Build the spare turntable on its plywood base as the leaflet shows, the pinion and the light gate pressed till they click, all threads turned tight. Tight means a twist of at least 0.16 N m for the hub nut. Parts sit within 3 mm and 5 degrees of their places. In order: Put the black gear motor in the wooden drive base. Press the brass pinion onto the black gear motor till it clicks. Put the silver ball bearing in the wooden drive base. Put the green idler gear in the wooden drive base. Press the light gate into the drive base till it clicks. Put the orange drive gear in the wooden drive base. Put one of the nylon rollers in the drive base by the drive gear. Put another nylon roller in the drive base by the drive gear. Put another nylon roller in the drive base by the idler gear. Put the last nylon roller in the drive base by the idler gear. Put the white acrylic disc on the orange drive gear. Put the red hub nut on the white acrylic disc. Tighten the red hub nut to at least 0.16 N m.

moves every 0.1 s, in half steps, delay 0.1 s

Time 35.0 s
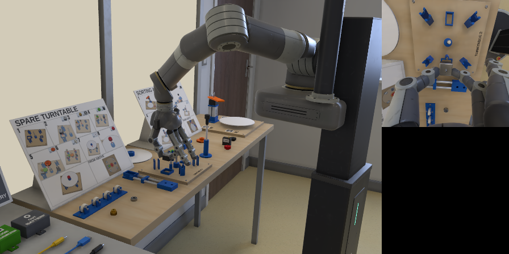C516 R482621577504600509589500454024t500476675i530599675m500523678r470605672e525505497

R500512498e498514498
hold
hold
hold
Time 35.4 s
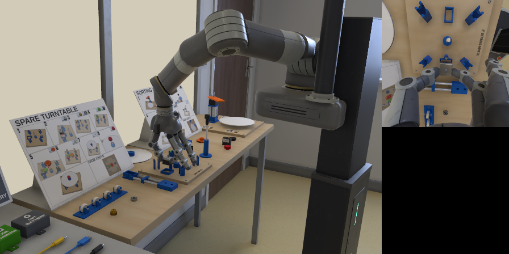C516 R482622576504600508589500455024t500476675i530599675m500523678r470605672e524506496

hold
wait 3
R500502500
R500506498500500498500
R498510496502502498500
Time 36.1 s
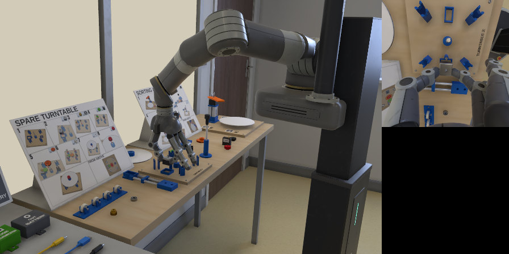C516 R482623576505600508589499455024t500476675i530599675m500523678r470605672e524507497

R498510496502502498500
R498510496502500496500
R498510498
R498510498
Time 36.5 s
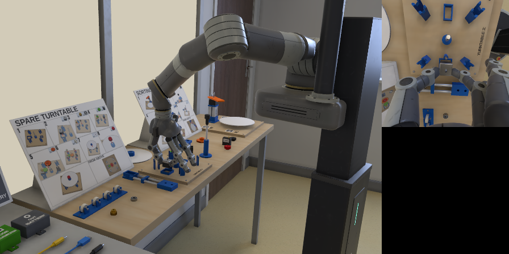C516 R482625576507599510589498454024t500476675i530599675m500523678r470605672e524509496

R500510500
R502510500
R500510500
R500510500
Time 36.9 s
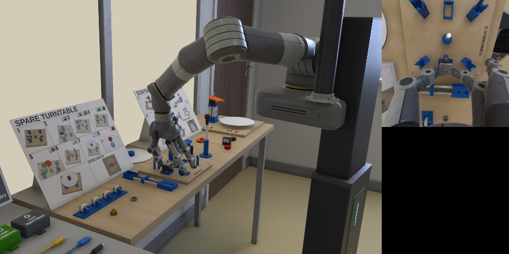C516 R482628575507599510589498454024t500476675i530599675m500523678r470605672e524511496

R500510500
R500510500
R500510500
R500510500
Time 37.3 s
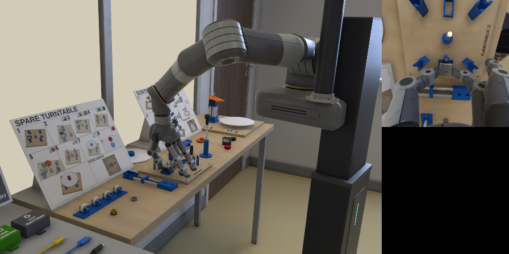C516 R482630575507599510589498454024t500476675i530599675m500523678r470605672e523513496

R500506502
R500500500
hold
hold
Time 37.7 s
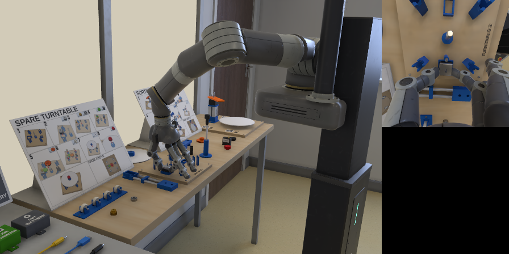C516 R482631575507599510589498454024t500476675i530599675m500522677r470605672e523513496

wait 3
Rt500517494m500473489r500502498
R500500502t500507498m500488496r500501499
Rt500499500m500501500r500501500
Rt500498500m500502500
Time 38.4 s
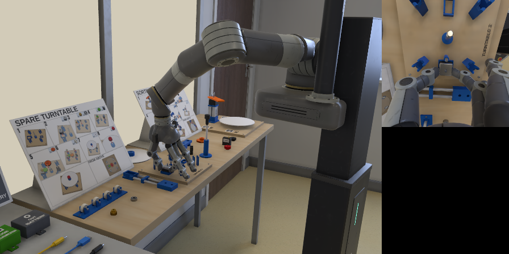C516 R482631575507599510589498454025t500475675i530599675m500523678r470602674e523513496

Rt500498500
hold
Ri500502499m500500499
hold
Rr500500501
hold
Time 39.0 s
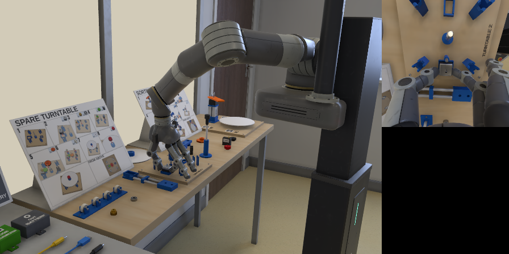C516 R482631575507599510589499454029t500473675i530601674m500526677r470605672e523513496

R500498500m500500501r500501500
R500494500
R500492500
R500484500
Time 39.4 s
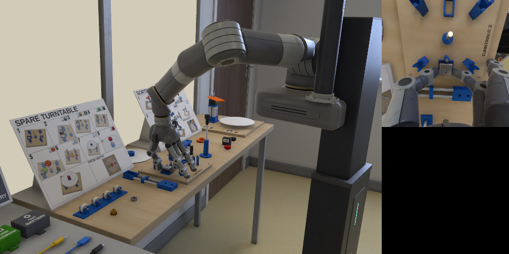C516 R482630576507599510589499454030t500473675i530601674m500526678r470605672e523513496

R500474500r500500501
R500464500
R502458500t500499500i500510494r500507495
R502460500i500516489m500501500
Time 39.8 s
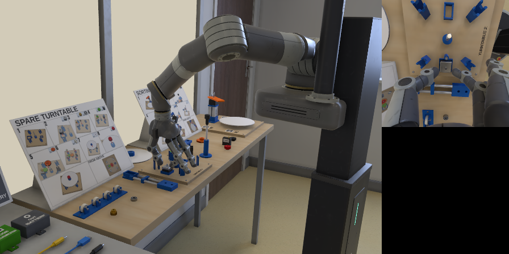C516 R482625575507599510589499454030t500473675i530601674m500526678r470606672e524509496

R502466500i500517488r500515489
R500478500t500499500r500511492
Ri500509493
Ri500506495r500505496
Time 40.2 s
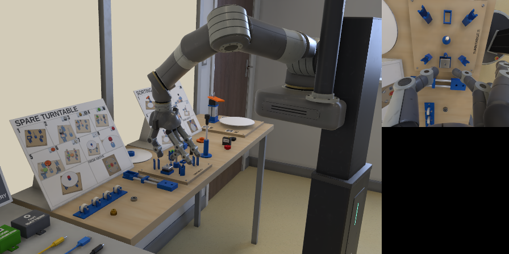C516 R482618575507599510589499454031t500472676i530618662m500527678r470616665e526503496

Rr500506495
Rt500499500i500502498r500505495
Rt500493503m500506502r500504496
Rt500478506m500525505r500503497
